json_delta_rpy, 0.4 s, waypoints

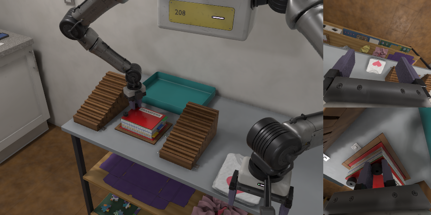R -82 -344 83, 0 0 -100, -85 53 0, 23. L 536 289 387, 0 0 -100, 0 -100 0, 94. Base. Camera 1016 275 943, -75 -33 -57, -40 92 0

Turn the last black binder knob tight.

{"right": {"position": {"x": 0.0, "y": 0.0, "z": -1.0}, "rotation": {"roll": 0.0, "pitch": 0.0, "yaw": -9.3}, "grip": 0.18}, "left": {"position": {"x": 0.1, "y": 0.0, "z": 0.1}}, "base": {"forward": 0.0, "left": 0.1, "turn_left": 0.0}}
